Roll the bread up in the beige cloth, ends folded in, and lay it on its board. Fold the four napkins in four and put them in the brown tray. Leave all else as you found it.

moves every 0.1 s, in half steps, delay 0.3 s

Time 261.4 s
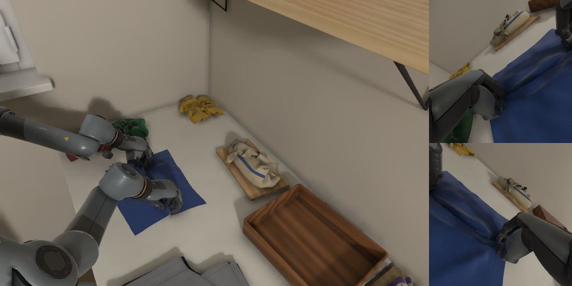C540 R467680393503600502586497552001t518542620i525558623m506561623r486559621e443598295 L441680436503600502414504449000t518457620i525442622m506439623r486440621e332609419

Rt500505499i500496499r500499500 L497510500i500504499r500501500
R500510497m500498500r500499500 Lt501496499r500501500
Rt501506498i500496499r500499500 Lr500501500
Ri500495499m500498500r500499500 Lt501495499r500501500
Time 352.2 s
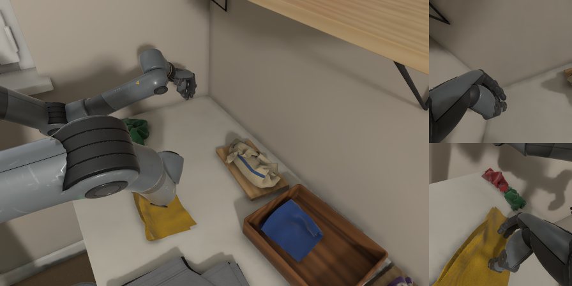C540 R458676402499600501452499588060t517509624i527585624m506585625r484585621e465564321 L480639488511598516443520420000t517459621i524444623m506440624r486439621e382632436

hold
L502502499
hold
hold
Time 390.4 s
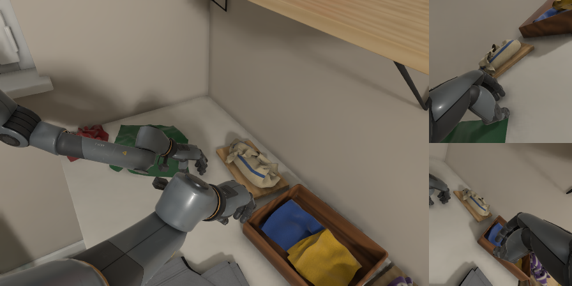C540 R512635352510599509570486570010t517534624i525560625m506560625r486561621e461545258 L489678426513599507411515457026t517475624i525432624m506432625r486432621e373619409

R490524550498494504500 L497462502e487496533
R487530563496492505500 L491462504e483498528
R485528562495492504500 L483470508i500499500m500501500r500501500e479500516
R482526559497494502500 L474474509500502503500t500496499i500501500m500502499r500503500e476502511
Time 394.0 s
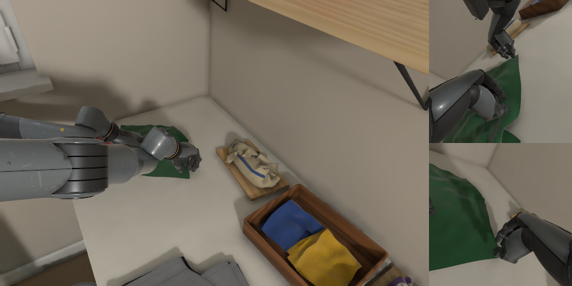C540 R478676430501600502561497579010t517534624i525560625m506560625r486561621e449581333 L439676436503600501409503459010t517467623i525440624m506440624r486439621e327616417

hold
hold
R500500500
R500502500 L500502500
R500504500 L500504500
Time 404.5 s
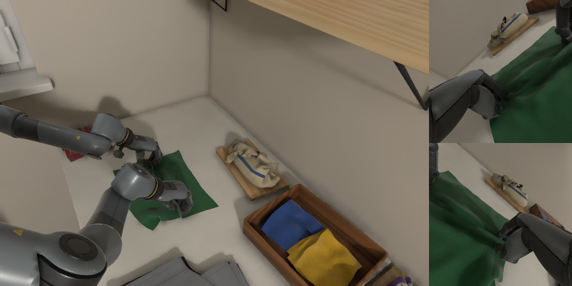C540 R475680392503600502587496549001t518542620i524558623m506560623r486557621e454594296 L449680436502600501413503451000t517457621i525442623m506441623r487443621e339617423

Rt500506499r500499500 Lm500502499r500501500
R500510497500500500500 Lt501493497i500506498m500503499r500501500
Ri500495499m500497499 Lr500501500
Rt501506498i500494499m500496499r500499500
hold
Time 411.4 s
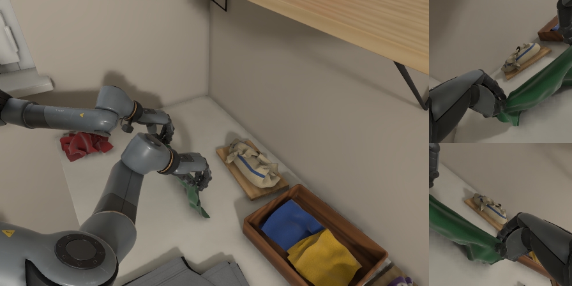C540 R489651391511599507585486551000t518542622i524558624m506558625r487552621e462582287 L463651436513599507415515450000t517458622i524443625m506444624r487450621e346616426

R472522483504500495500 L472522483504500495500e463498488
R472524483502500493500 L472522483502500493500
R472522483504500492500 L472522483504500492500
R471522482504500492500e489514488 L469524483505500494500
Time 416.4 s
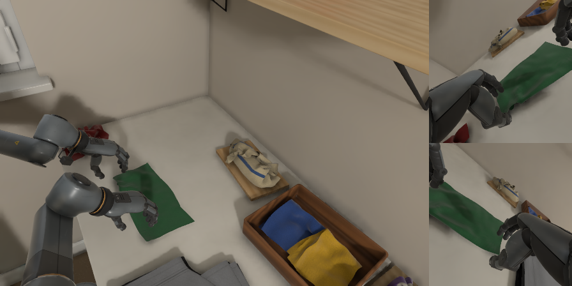C540 R451665369503600502586497551050t516513624i527579625m506580625r484580621e452592271 L425665414503600502414504449050t516487623i527420625m506420624r484420621e313612410

R505494519500470500500 L536478548503486498500t500497500i500502500m500502500r500502500
R506494518500470500500 L536480548503486498500t500496500i500505500m500505500r500505500e536514510
R505492519502470499500 L535478546502484496500t500496500i500505500r500505500e537512512
R503494520502470499500 L534478547502484496500t500494500i499507500m500506500
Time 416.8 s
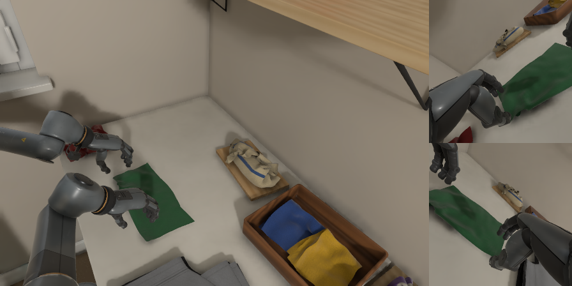C540 R451664371503600503579496561050t516513624i527579625m506580625r484580621e453590271 L429662419504600503417505444045t517483623i526422625m506421624r485424621e316613410

R505494519500468500500e519472508 L534478547503486498500t500497500r500505500
R505494519500470500500e520470510 L535478546503486498500t500497500i500505500m500504500r500505500
R505494519500470500500 L536480548503488498500t500497500i500505500m500504500r500505500
R505494519500470500500 L535482549503490498500i500505500m500504500r500504500
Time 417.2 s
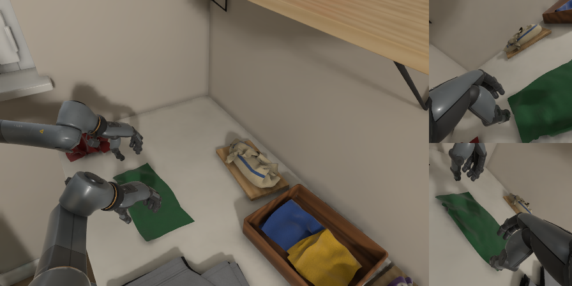C540 R452663375503600504563495578050t516513624i527579625m506580625r484580621e456585272 L437658430506600505424508435034t517478623i526429625m506427624r485429621e324616413

R506494521502470499500 L535482546503492498500t500497500m500504500
R501496522502470499500i500501500m500501500r500501500 L535482546503494498500t500497500i500502500m500504500
R500498523500470500500 L535482546503496498500t500496500m500504500
R503500523498470501500t500499500i500502500m500501500r500502500 L536482548503494498500t500496500i500501500r500501500
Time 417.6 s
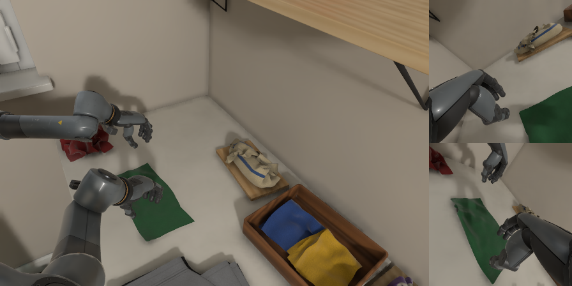C540 R453662380503600505543495590050t516513624i527579625m506580625r484580621e460579274 L445654440507599508430511429026t517475623i525434625m506432624r486435621e333618415

R502502526498470501500m500501500r500501500 L535484549503494498500i500503500m500501500
R499504528498470501500t500498500i500502500m500502500r500501500 L536484548503494498500t501491498i499506499m500502500r500501500
R499504528498468501500m500501500r500501500 L536482548502494499500t499500500i500501500m500500501
R499504528500468500500t500498500m500501500r500502500 L535482546500494497500t500496499i500502499m500502499r500501500e539492525
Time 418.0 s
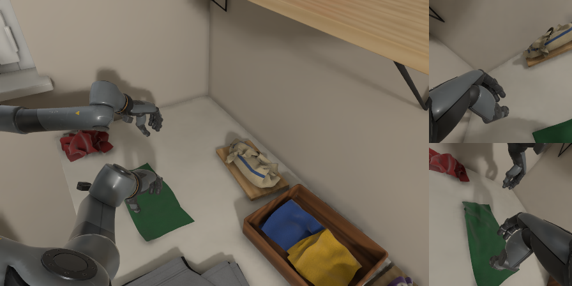C540 R453662385502600505521495598051t516513624i527581625m506581625r484581621e464574279 L453650451508599510434513426019t517471623i525436625m506436624r486436621e342619419

R501504527499470498500i500501500m500501500 L535482549503494498500t499502501i500498501m500501500
R499504526497470500500t501498500i500502500m500502500 L535482549503496498500t500499500i500501500r500501500
R499502526498470501500r500501500 L536482548503496498500t500501501i500499501
R498504527498470501500t500498500r500501500 L536484548503494498500t500498500i500502500m500501500r500501500
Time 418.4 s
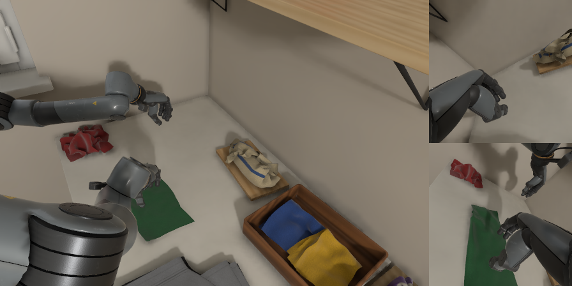C540 R453663391501600504497496600054t516511624i527582625m506582625r484583621e467568289 L460646461509599512437515424012t517467623i525439624m506437624r486437621e351618424

R499506526497470500500t500499500m500501500r500501500 L535484546503494498500t500500501i500499500
R501510524499470498500t500499500i500501500m500501500r500501500 L535482546503494498500t500501500i500501500r500501500
R500518520500472500500r500501500 L535482549503494498500t500501500m500501500r500501500
R499530516498472501500 L535482549502494496500t500499500m500499500r500501500
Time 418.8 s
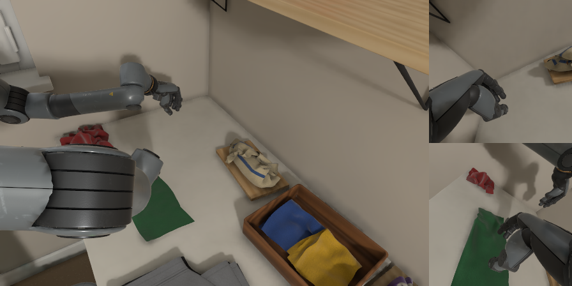C540 R453664396500600503474497597058t517509624i527584625m506584625r484584621e469560303 L469643472510598514440517422012t517467623i525439625m506438624r486438621e361615428

R500542510497472500500 L535482546502494496500t500499500m500501500r500501500
R500548507499476498500 L533484543503494498500
R500532503499486498500 L521490527
hold
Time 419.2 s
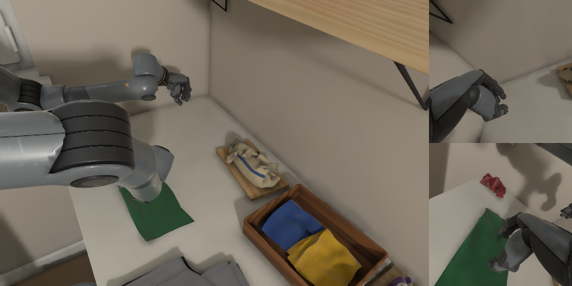C540 R453669400499600502454498589059t517509624i527585625m506585625r484585621e466556318 L476639482511598516444520419012t517467624i525440625m506438624r486439621e370611431

hold
hold
hold
hold
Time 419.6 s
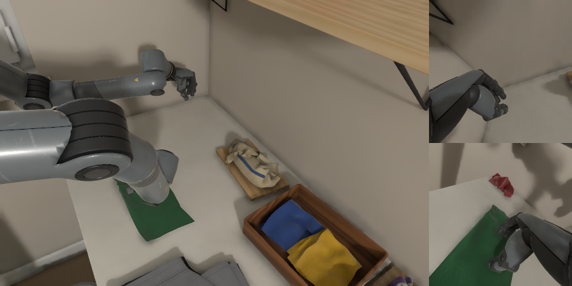C540 R453675401500600501446499584059t517509624i527585625m506585625r484585621e462560324 L480638487511598517446521418011t517467624i525440625m506440624r486439621e376608433

R498508501501500502500
R495522504501498502500
R495526504
R498518501
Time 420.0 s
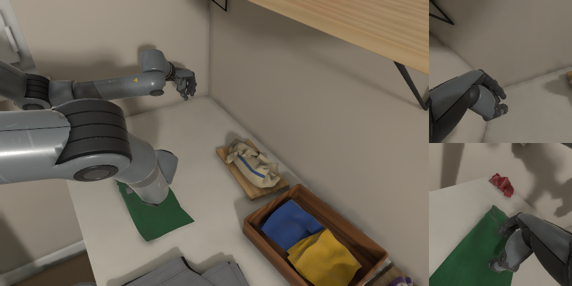C540 R453675401500600501446499584059t517509624i527585625m506585625r484585621e463560324 L480638487511598518446521418011t517467624i525440625m506440624r486439621e376608433

R500510500
R500506500
R500508500
hold
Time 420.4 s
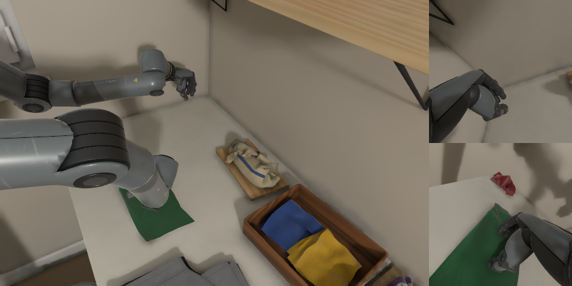C540 R453679401499600501445498584060t517509624i527585625m506585625r484585621e461564325 L480637487512598518446521418011t517467624i525440625m506440624r486439621e376608433

R502506499
Rm500501500
Rt500503500i500498500m500499500r500496500
Rt500509500i500495500m500497500r501494500
Rt500516499i499492500m500496500
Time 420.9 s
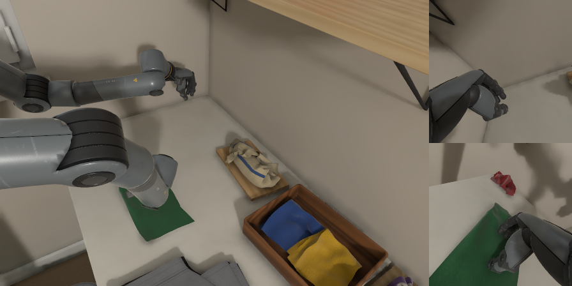C540 R452680402500600501445499584060t517508624i527585625m506584625r484585621e461565326 L480637487512598518446521419011t517467624i525440625m506440624r486439621e376608433

R500506497501500502500t501518499i499491500m500495500r500496500
Rt501516498i499491499m500494499r500496500
Rt501513498i499491499m500493499r501494500
Rt501510498i499492499m500492499r501493500
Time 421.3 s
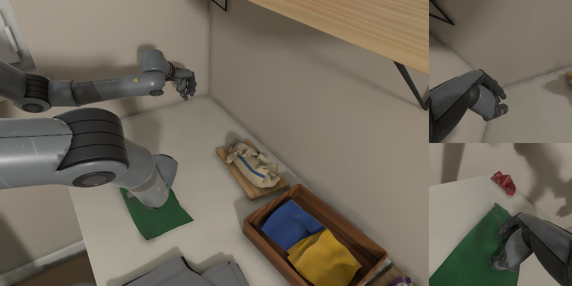C540 R453679402500600501445499584048t517516623i526579625m506582624r485579621e461565326 L480637487512598518446521419011t517467624i525440625m506440624r486439621e376608433

R502504499501500502500t500505500m500494500r501493500
R502504499t500504500i500495500m500495500r501494500
R500506497t500500501i500497500m500497500r500495500
R500506497t500502500i500496500m500496500r500495500
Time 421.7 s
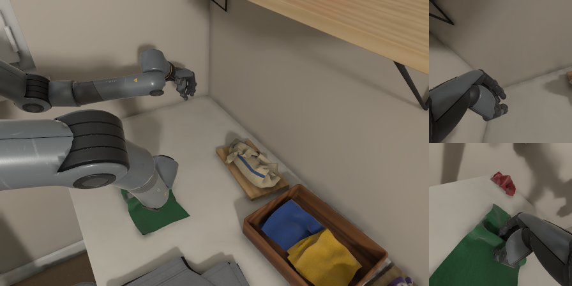C540 R452680402499600501445498584023t518531621i526569624m506573623r485572621e461565325 L480637487512598518446521418011t517467624i525440625m506440624r486439621e376608433

Rt499500500i500498500r500496500
Rt500504499i500496499m500496500r500497500
Rm500497500r500497500
R502508499503500500500t501507499i500495500m500497500
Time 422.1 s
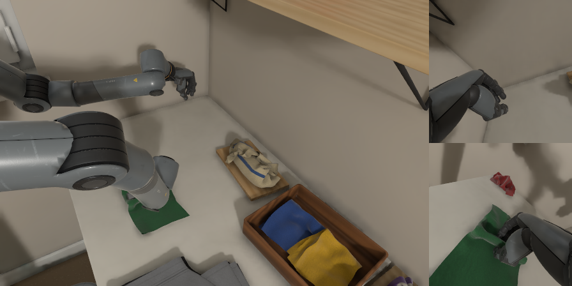C540 R453680402498600502445498584016t518533621i525565624m506568624r486565621e461565325 L480637487512598518446521419011t517467624i525440625m506440624r486439621e376608433

Ri500496500m500497500r500498500
Rt500506499i500496500m500497500r500498500
Rt500506498i500494498m500496499r500497500
Rt500506498m500496499r500497500
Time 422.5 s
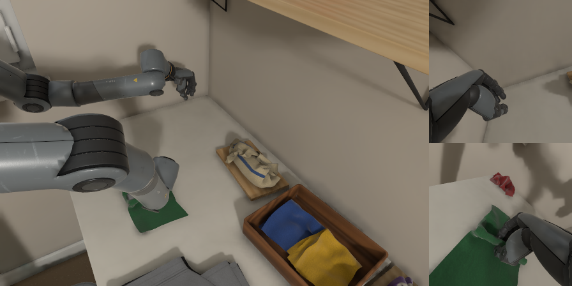C540 R453680402498600503445496584009t518537621i525562624m506564624r486562621e461566324 L480637487512598518446521419011t517467624i525440625m506440624r486439621e376608433

R500506497
R500506497500500500500
Ri500497500
hold
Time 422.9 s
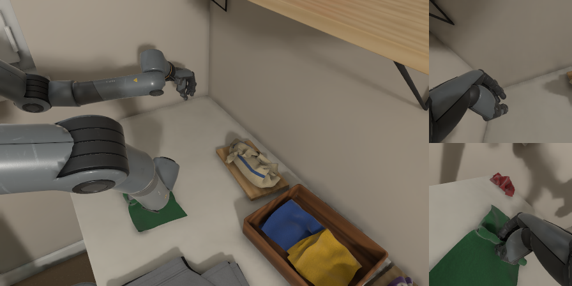C540 R453680402498600503445496584005t517539620i525558623m506563623r486559621e461566324 L480637487512598518446521418011t517467624i525440625m506440624r486439621e376608433

Rr500499500
Rt501506498i500496499m500496499
R500508497500500500500
hold
R500506497
Rm500496499
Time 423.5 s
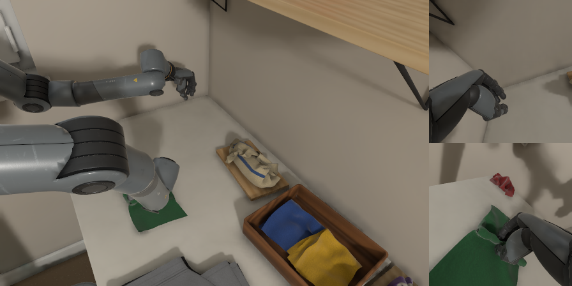C540 R453680402498600504445496584004t517539621i524558623m506562624r486558621e461566324 L480637487512598518446521418011t517467624i525440625m506440624r486439621e376608433

Rr500499500
Rt501507498
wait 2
Rm500495499
R500494497t501511497i499494498m500494499
R500474497t501512496i499493498
R500456500t501512496i499493498m500494498r500499500
R500450500i499492497m500495498r500498500
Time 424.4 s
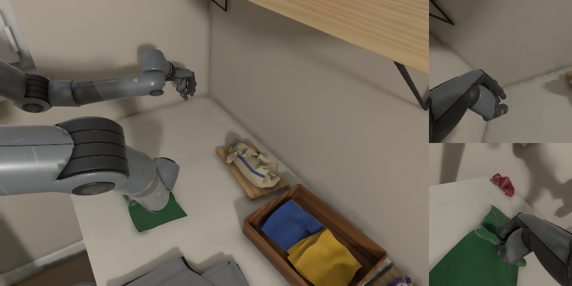C540 R453680402498600504445495584004t517539621i524558623m506562624r487557621e461566324 L480637487512598518446521418011t517467624i525440625m506440624r486439621e376608433

R500448500t502512495
R500450500i499491497
R500450500r500499500
R498450501
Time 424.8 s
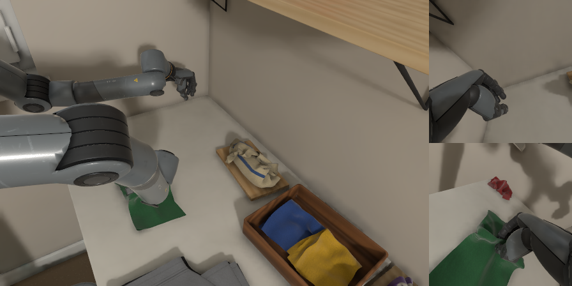C540 R453672401498600504445496584000t517541621i524557623m506559624r487556621e464559322 L480638487511598518446521418011t517467624i525440625m506440624r486439621e376608433

R500450500m500495499
R502452499r500499500
R505452496501504502500m500494498
R506452495501512502500t502513495i499490497
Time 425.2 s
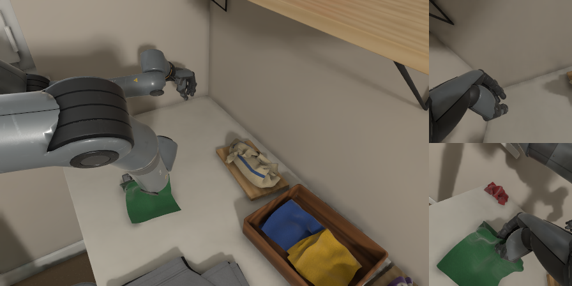C540 R453661401498600504445496584000t517541621i524557624m506559624r487555621e465549321 L480637487512598518446521418011t517467624i525440625m506440624r486439621e376608433

R511452492501518502500
R514454489501522502500r500499500
R516456488501524502500t502514495m500494498
R517460487501524502500
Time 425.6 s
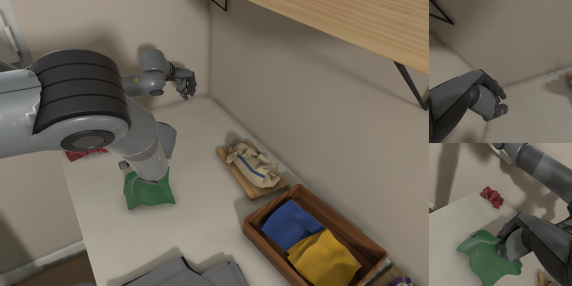C540 R454650401498600504449495586000t517541621i524557624m506558624r487554621e466541317 L480638487512598518446521418011t517467624i525440625m506440624r486439621e376608433

R521468484501524502500i499490496
R525476481501524502500t502515494r500499500
R530484480503526500500
R531490479502526499500
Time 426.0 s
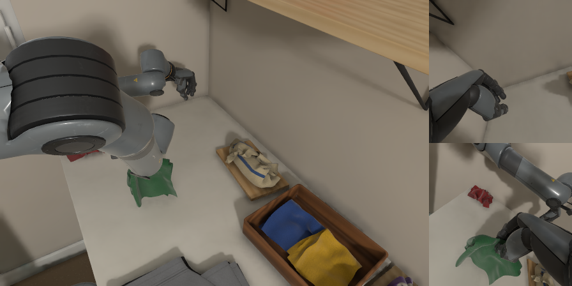C540 R458640398498600506467494594000t517541622i524557624m506558624r487553621e468534306 L480637487512598518446521418011t517467624i525440625m506440624r486439621e376608433

R533492477500526500500
R533492477500526500500
R533494477500526500500
R531494479500524500500
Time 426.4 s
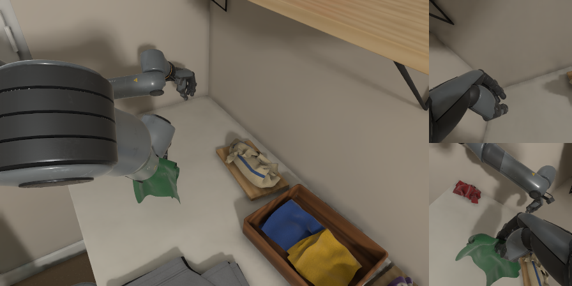C540 R463637394499600507483493598000t517541622i524557624m506558624r487552621e469535297 L480638487512598518446521418011t517467624i525440625m506440624r486439621e376608433

R534492479502526499500
R531492479502526499500
R533492477500526500500
R533494477500526500500
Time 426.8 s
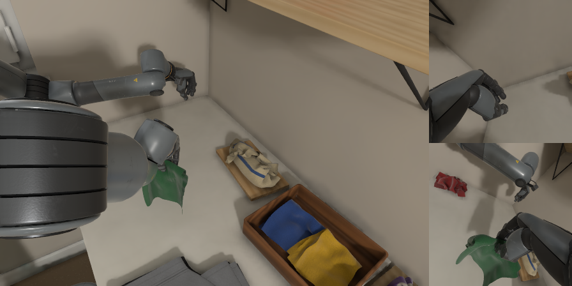C540 R471635390500600507503493600000t517541622i524557624m506558624r487552621e469538288 L480637487512598518446521418011t517467624i525440625m506440624r486439621e376608433

R535496476500524500500
R536496475502520499500
R539496472502516499500
R539498472500516500500
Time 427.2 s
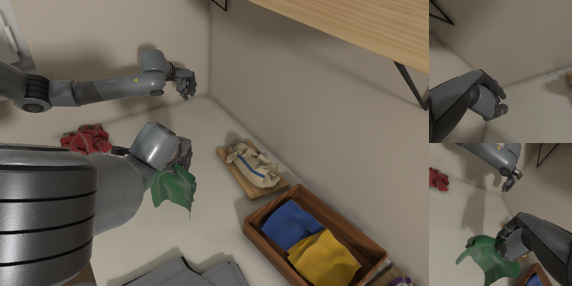C540 R479634384502600508525492597000t517541622i524557624m506558625r487552621e468542279 L480637487512598518446521418011t517467624i525440625m506440624r486439621e376608433

R541498471500516500500
R538500471500516500500
R540500470500516500500
R539498472500516500500
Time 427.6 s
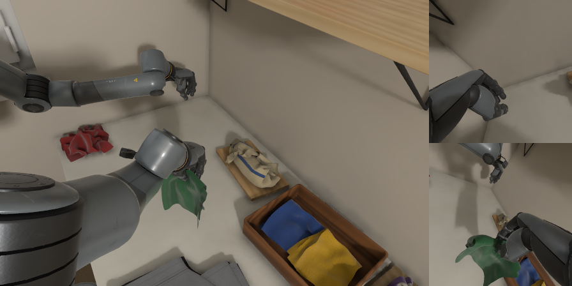C540 R486633379503600508536491593000t517541622i524556624m506558625r487552621e467542275 L480637487512598518446521419011t517467624i525440625m506440624r486439621e376608433

R541496471500516500500
R541498471500516500500
R539500472500516500500
R538500471500516500500
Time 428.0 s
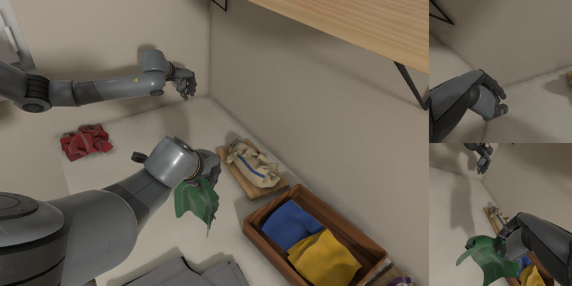C540 R496633372504600508548492587000t517541622i524556624m506558625r487552621e466543270 L480637487512598518446521418011t517467624i525440625m506440624r486439621e376608433

R540498470499516498500
R541498471499516498500e497494492
R539498472500516500500e499494498
R539498472500516500500
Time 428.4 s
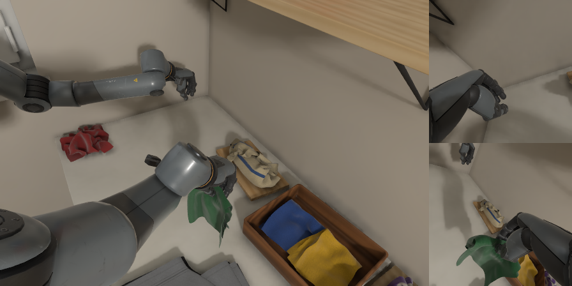C540 R505633366505600507559492581000t517541622i524556624m506558625r487552621e465543267 L480638487512598518446521418011t517467624i525440625m506440624r486439621e376608433

R538498471500516500500
R540500470500516500500
R541498471500516500500
R539498472500516500500
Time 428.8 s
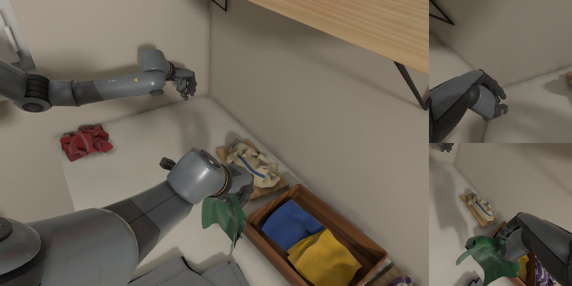C540 R513632360506600506567492574000t517541622i524556624m506558625r487552621e464542266 L480637487512598518446521419011t517467624i525440625m506440624r486439621e376608433

R539498472499516498500
R540498470499516498500
R530498477500512500500
R514498489
